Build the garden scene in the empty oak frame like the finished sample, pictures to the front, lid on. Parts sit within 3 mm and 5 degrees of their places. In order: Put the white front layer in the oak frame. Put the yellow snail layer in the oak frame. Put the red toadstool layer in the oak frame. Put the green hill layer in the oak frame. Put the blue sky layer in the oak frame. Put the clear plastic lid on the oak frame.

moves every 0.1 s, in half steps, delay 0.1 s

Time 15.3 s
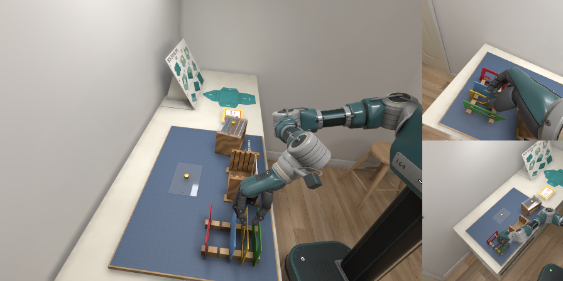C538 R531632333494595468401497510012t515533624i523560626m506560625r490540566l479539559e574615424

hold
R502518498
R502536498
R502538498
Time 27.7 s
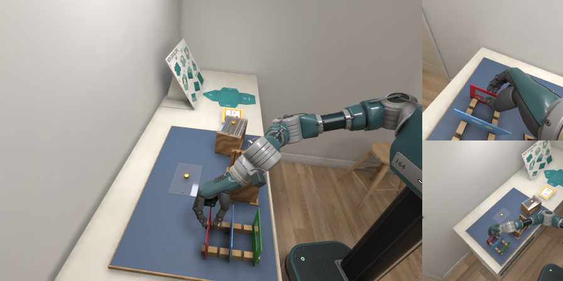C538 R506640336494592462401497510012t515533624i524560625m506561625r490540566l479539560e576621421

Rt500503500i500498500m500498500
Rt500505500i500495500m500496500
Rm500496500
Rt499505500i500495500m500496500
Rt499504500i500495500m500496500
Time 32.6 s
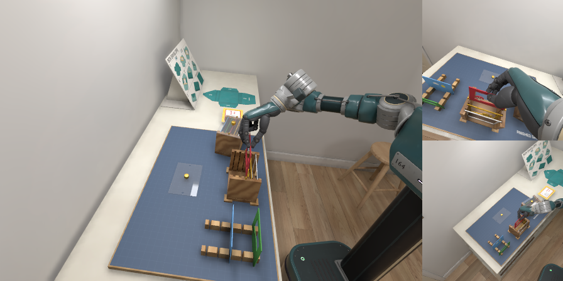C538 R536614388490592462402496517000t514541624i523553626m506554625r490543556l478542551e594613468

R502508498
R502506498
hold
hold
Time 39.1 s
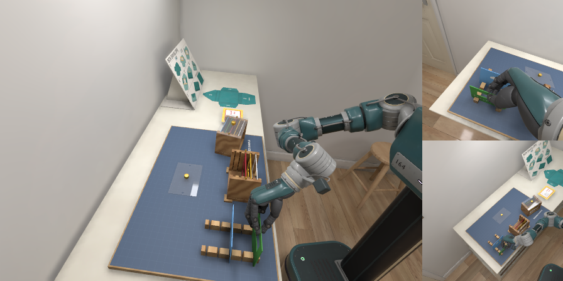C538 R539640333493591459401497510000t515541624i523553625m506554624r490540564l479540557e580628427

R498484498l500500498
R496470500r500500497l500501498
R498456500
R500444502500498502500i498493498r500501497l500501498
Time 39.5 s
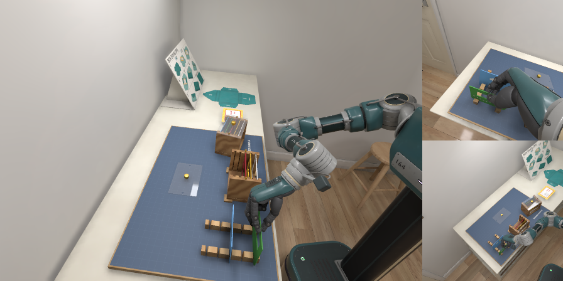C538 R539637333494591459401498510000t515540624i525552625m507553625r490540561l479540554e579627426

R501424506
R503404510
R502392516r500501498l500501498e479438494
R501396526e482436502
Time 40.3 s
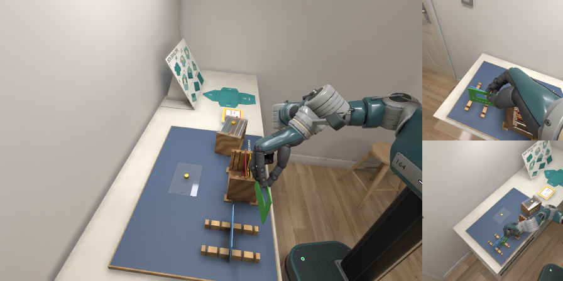C538 R537606346493591459401497510000t515540624i525552626m507554625r490542556l478542551e575611432

R485498609502500500500
R485500607e543502593
R488504605
R488506599
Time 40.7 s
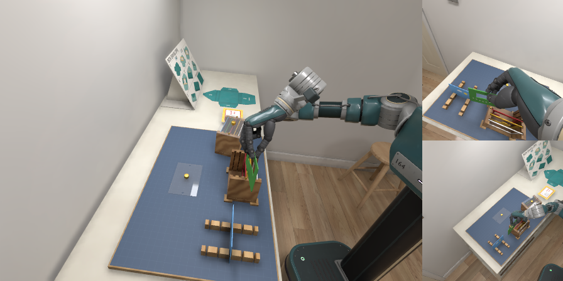C538 R533606370493591459400497509000t515540624i525552626m507554625r490542556l478542551e582613451

R490512577
R495516554
R497512526
Rt502513495r500501500
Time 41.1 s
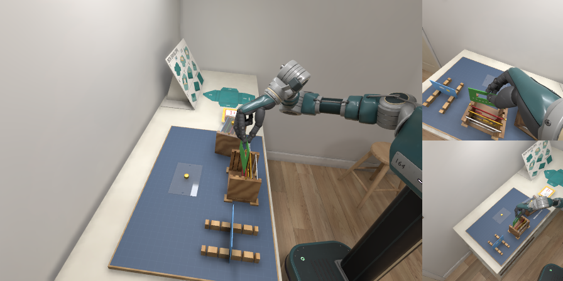C538 R531608386493591459400497509000t515540624i525552626m507554625r490542556l478542551e591614464

R502500498
hold
R504500498500502502500
R502504498500508502500
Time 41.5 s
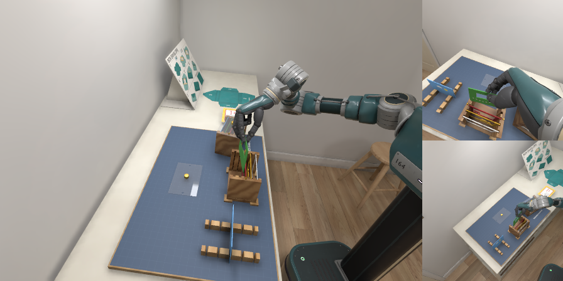C538 R531609389493591459400497509000t515540624i525552626m507554625r490543556l478542551e592614465

R502508500498512500500
R504510498498514500500
R504510500498512500500
R504510498500510500500
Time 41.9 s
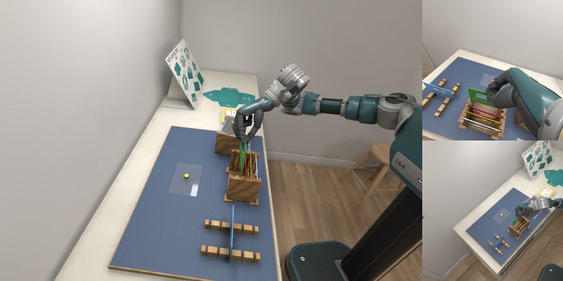C538 R531610389490590459401497517000t515540624i525552626m507554625r490543556l478542551e592615465

R502510498500508500500
R502510498
R502510498
R502510498
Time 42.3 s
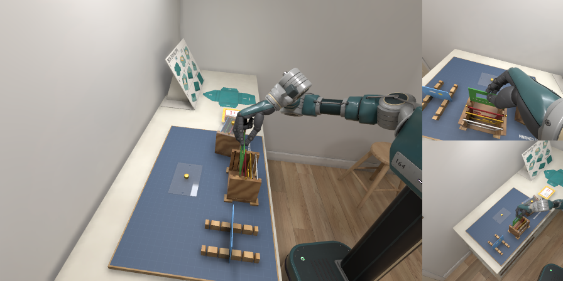C538 R531613389488590459403497522000t515540624i525552626m507554625r490543556l478542551e593617465

R502510498
R502510498t503512496
R502508498
R502506498
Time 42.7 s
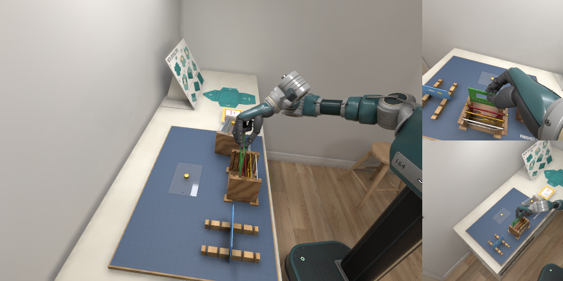C538 R531615389488590459403497522000t515540624i525552626m507554625r490543556l478542551e594618465

hold
hold
R502502498
R502520498
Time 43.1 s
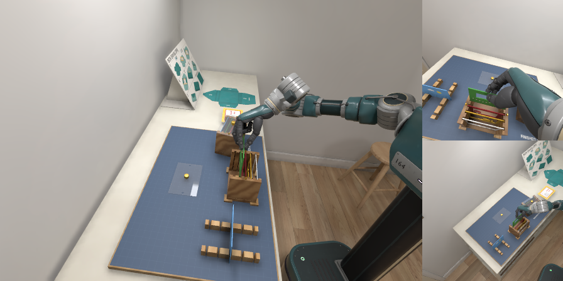C538 R531616389488590459403497522000t516540624i525552626m507554625r490543556l478542551e594618466

R504544500
R504566500
R502572500
R502564498
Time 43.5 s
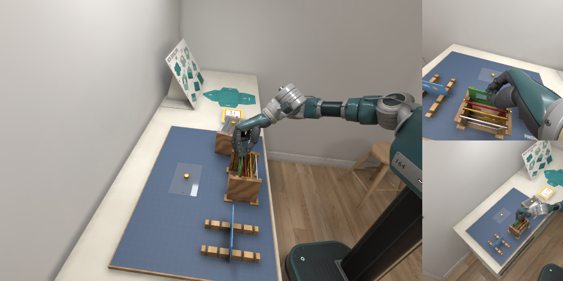C538 R531627389488590459403497522000t516540624i525552626m507554625r490543556l478542551e597622467

R502550498e521514512
R502532498
R502518498
R502508498
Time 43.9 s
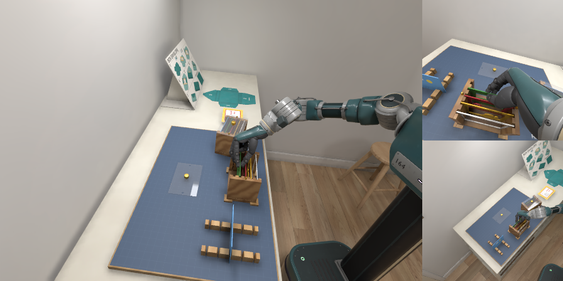C538 R531636389488590459403497522000t516540624i525552626m507554625r490543556l478542551e602626469

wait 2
Rt501506498i499497499m499497499
R500500498t499500500i500499500m500499500
Rt500499500i500501500m500501500
R498498498t500498500i500502500m500502500
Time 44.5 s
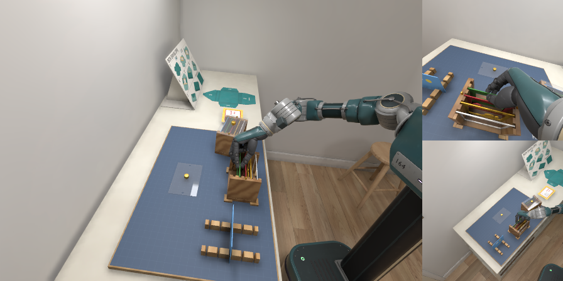C538 R531637389488590459403497522000t516539625i525552626m506554625r490543556l478542551e602626469

R498496498t500498500i500503500m500503500
R500488498t500497500i500504500m500504500
R502468496t500495500i500508500m500505500r500500503l500499503
R503448490t500495499i499506499r500499504
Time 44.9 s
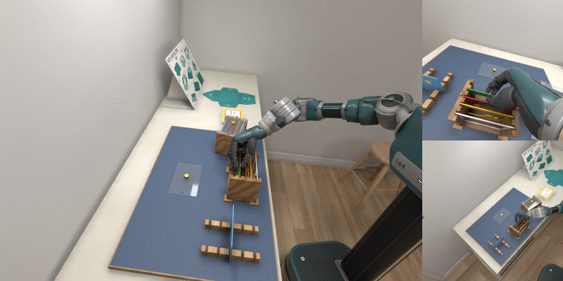C538 R530635389488590459403497522006t515536625i525555626m507557625r490543556l478542551e601626469

R497444466500498502500m500502500r500497505l501498506
R492454437500496500500t500499500r500498505l500499503
R489474412500494500500t500501500r500500504l500500503
R486490400500494500500r500501503l500500502
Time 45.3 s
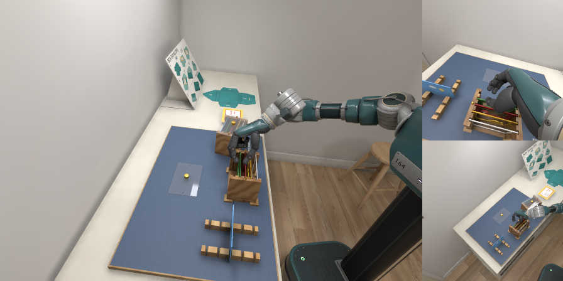C538 R529625381488590459402497520013t515532624i524561625m506560625r490540562l478540556e594623462

R486498394502492500500r500500502e452500421
R486500394502492500500r500500502e456494419
R486502396500492500500l501500501e462494418
R486506396500492500500r500500501e470498419
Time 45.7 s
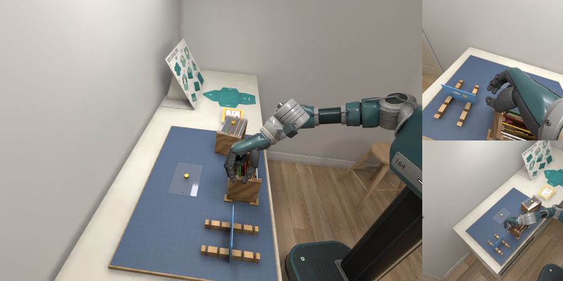C538 R525625359491591459401497515012t515533624i524561625m507560625r490541565l478540558e583623445

R486520400500492500500e477502423
R489532408500494502500l500499501
R493534431
R496528455
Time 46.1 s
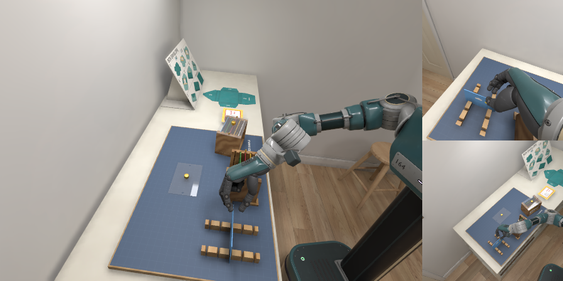C538 R523630338493591459401497510012t515533624i524561625m507560625r490541566l479539559e578623428

R498516478500500500500
hold
hold
hold
hold
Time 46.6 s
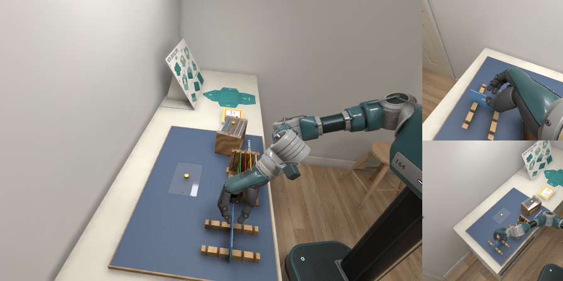C538 R522633334493591459400497510012t515533624i524561625m507560625r490541566l478539559e578625423

R502512500
R504524500
R504528500
R504522498
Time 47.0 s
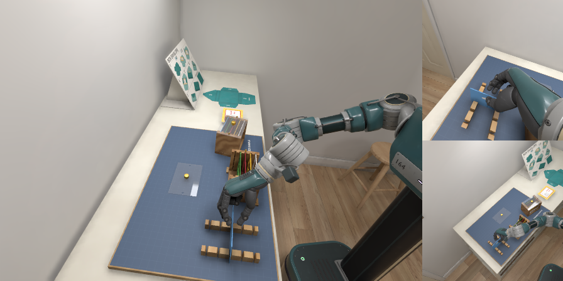C538 R522636335493591459401497510012t515533624i524561625m507560625r490541566l478539559e578626424

R504518498
R504516498
R504510498
hold
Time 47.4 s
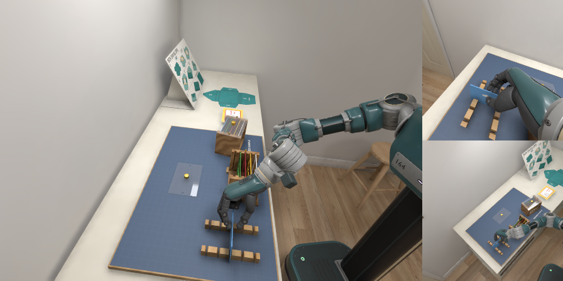C538 R522640335493591458400497510012t515533624i524561625m507560625r490541566l478539559e580629425

hold
Rt500502500i500499500m500498500
Rt500504500i500497500m500495500
hold
Rt500504500i500496500m500495500
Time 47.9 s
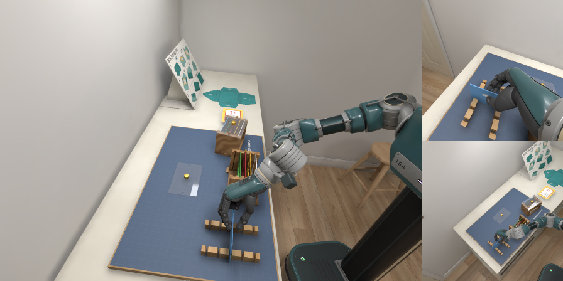C538 R522640335493591459401497510008t515535624i524559625m507557625r490541566l478539559e580629425

Rt500504500i500496500m500495500
Ri500496500m500495500
Rt500504500i500496500
Rt500499500i500496500m500500499
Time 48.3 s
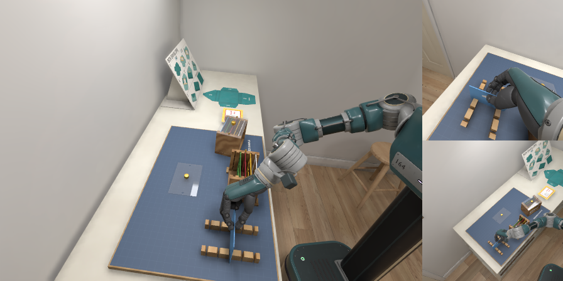C538 R522640335493591458401497510000t515538624i524555625m507553626r490541566l478539559e580629425

Rt500502499i499500500m499498499
Rt500507498i499499499m499495498r500500499l501500499
Rt501513495i499498498m499493497r500500497l501500497
Rt501514495i499496498
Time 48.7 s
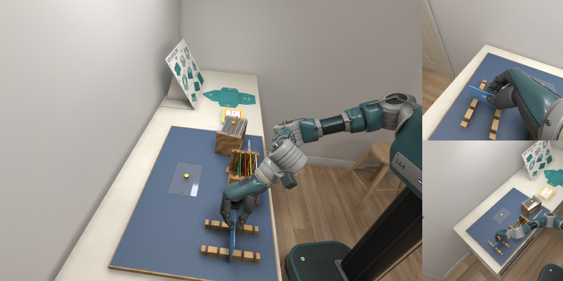C538 R522640335493591458401497510000t515539624i523553625m506552626r490541565l479539559e580629425

Rm500493496r500500497
Rt501511496r500500497l501501497
R502496498
R502484498r500500497
R502470498r500500497l500500498
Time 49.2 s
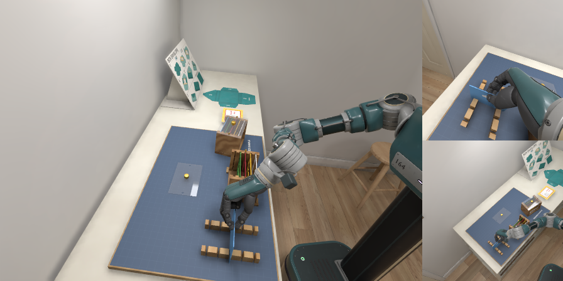C538 R522640335493591459400497510000t515540624i523553624m507552625r490541561l479539555e580629425

R504458498
R504448500e486470497
R504426504r500501498l500501498e482458496
R503406510e479446494
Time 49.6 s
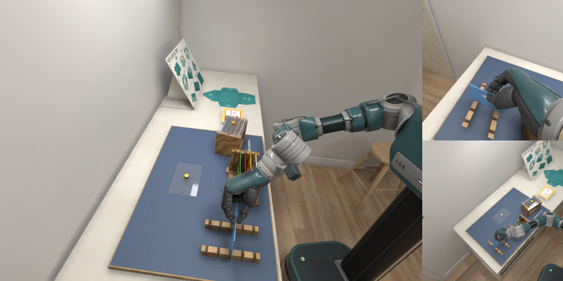C538 R523634335493591458401497510000t515540624i523553625m507552625r490540559l479540553e578625424

R505394515
R506396525t500511496r499501499l500501499
R509424555
R510458585500502500500
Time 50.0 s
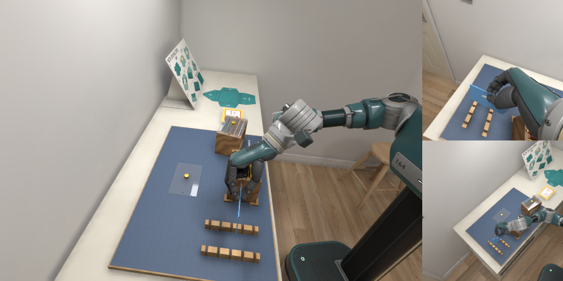C538 R523611338493591458401497510000t516540624i523554625m507552625r490541557l479541551e574613423

R510484605r500502499
R511494610
R511498608502500500500e533508590
R512500606e539504590
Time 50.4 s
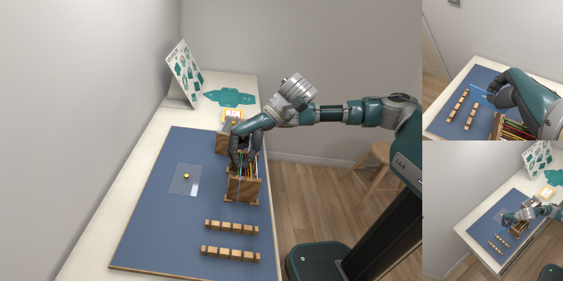C538 R524606359493591458401497511000t516540624i523554625m507552625r490543556l478542551e577614438

R512504604
R510508597
R508514577
R507516553
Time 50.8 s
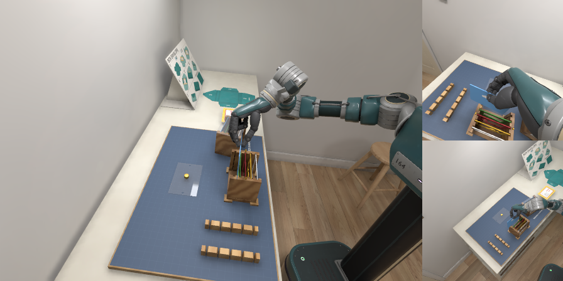C538 R526607382493591459401497511000t516540624i523554625m507552625r490543556l478542551e586615457

R504510524
hold
R502500498
hold
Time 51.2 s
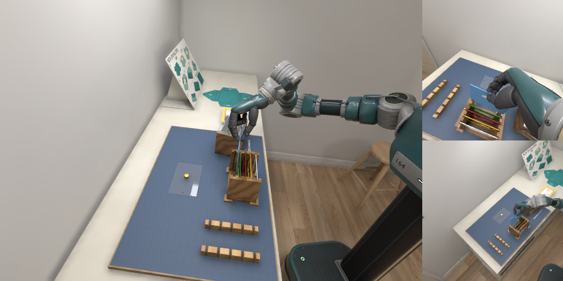C538 R527609389493591459401497511000t516540624i523554625m507552625r490543556l478542551e591616462

hold
R502502498502496504500
R502508500501492506500
R502510502499492508500
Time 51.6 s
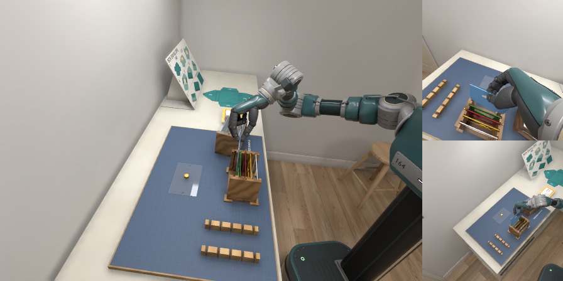C538 R527609389493591459401497510000t516540624i523554625m507552625r490543556l478542551e591617463

R502510502499494506500
R502510500500494504500
R502510498500496504500
R502510498
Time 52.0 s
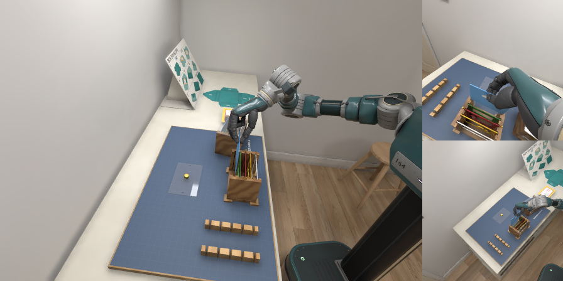C538 R527612390491590458400492504000t516540624i523554625m507552625r490543556l478542551e594619465

R502510498
R502510498
R502510498
R502510498
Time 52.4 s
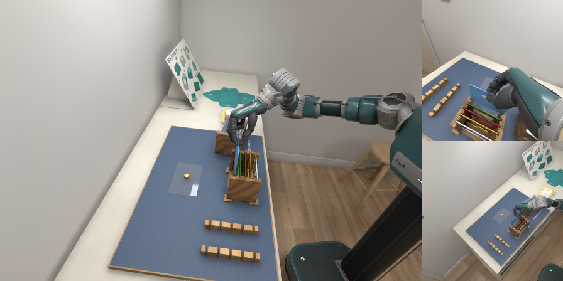C538 R526614390490590458400491504000t516540624i523554625m507552625r490543556l478542551e595620466

R502508498
hold
hold
hold
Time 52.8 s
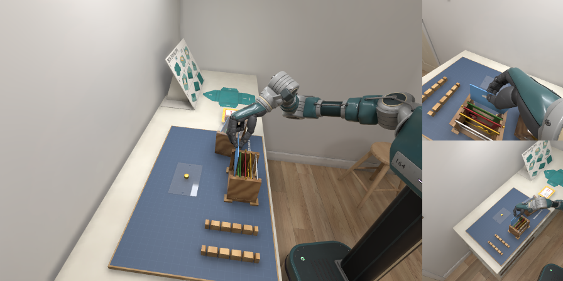C538 R526616390490590458400491504000t516540624i523554625m507552625r490543556l478542551e596621466

R502522498502500500500
R502546498t499511496i500496499
R502568498
R502572500
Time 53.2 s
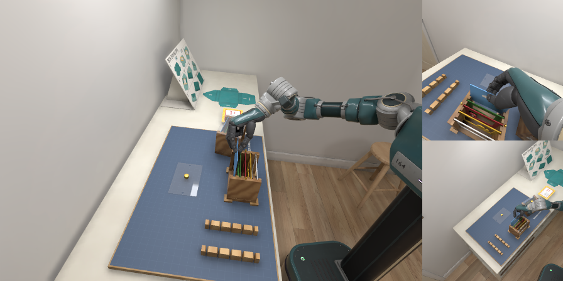C538 R526622390490591459400491504000t515540624i523554625m507552625r490543556l478542551e597623467

R502566498
R502550498
R502532498
R502518498
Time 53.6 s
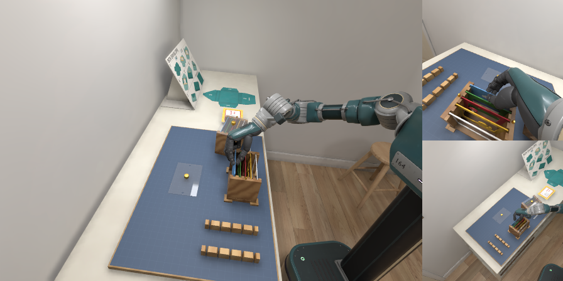C538 R526635390490591459400491504000t515540624i524554625m507552625r490543556l478542551e603629468

R502508498
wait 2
Rt499510496m499493497
Rt499505498i499498499m499497498
R502500498t500499500i500501500m500500499
R500500498m500501500
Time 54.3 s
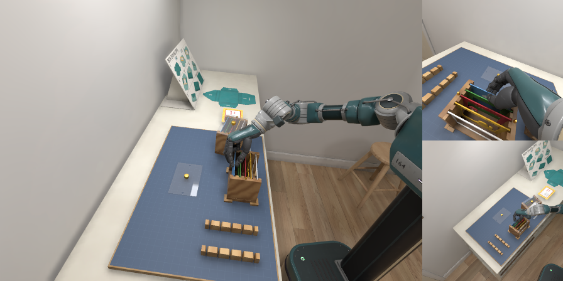C538 R526637390490591459400491504000t516541624i524554625m507552625r490543556l478542551e604629469

R500500498t500498500i500502500m500502500
R500496498t500497500i500503500m500502500
R500488498t500496500i500504500m500504500
R498466498t499489500i500509500m500511500r500499502l500499501e488482503
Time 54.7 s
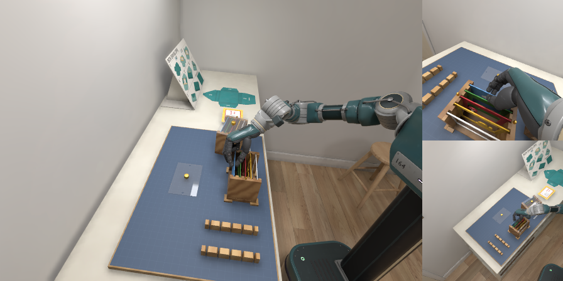C538 R526636390491591459400491504002t516538624i524557625m507554625r490543556l478542551e603629468

R492448499t499483500i500511500m500514500r500498506l500498505
R459452504t499487500r500498504l500499504
R423468506500502496500t500495500r500498506l501499506
R401490506503504494500i500502500m499502500r500499505
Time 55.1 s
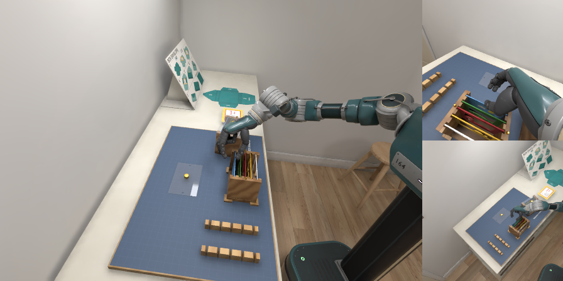C538 R522629391490591459400491504028t515524624i524567625m507567625r490542560l478540554e599625467

R397506508505506494500r500499505l501499504
R401528508505506494500r500500502l500500502
R409548507503506494500r500500501
R427572507503506494500r500500501l500500501
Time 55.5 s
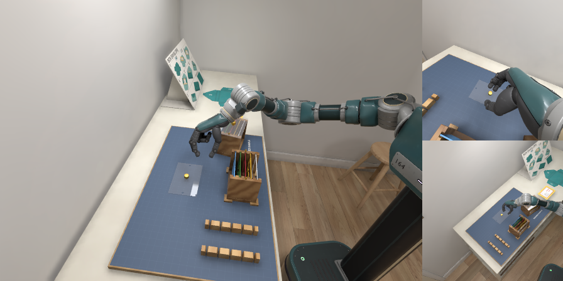C538 R498631392495592461400497507029t515525624i524569625m506569625r490540565l479539559e588622456

R443584504504506496500
R462574502
R478554502502502500500
R492528501
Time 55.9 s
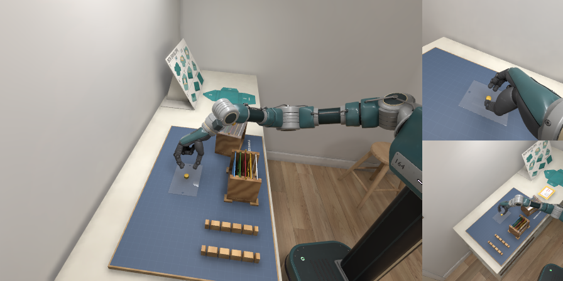C538 R487646393496593463400500510029t515525624i524569625m506569625r490540566l479539560e585624447

R500510500
hold
hold
R502520498
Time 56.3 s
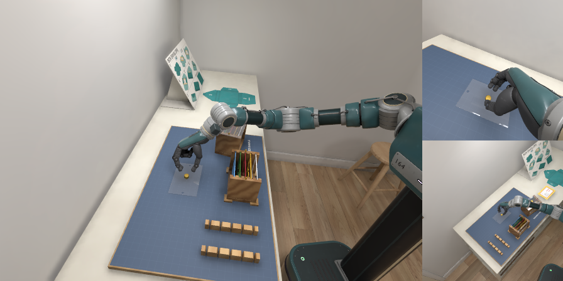C538 R486649394496593463400500510029t515525624i524569625m506569625r490540566l479539560e585626446

R500540498
R500544498
R502530498
R504516498500500500500
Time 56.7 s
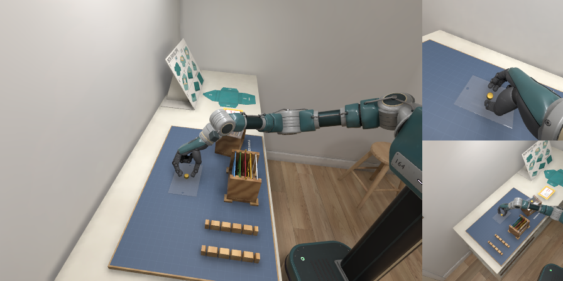C538 R486656394496593463400500510029t515525624i524569625m506569625r490540566l479539560e586628446

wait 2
Rt500502500i500498500m500498500
Rt500504500i500496500m500496500
hold
Rt500503500i500496500m500496500
